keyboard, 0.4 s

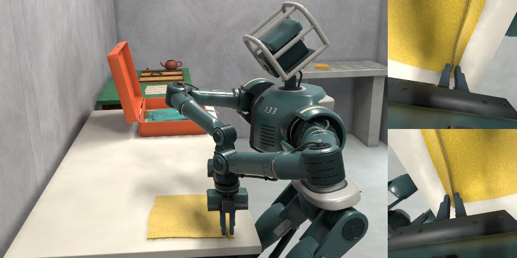R 81 672 1367, -1 100 -1, -100 -1 7, 12. L 74 672 1144, 0 100 0, 100 0 3, 12. Base. Camera 688, -1 31 95, 100 3 0

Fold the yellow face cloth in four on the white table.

R> a4 x6 L> a4 x6
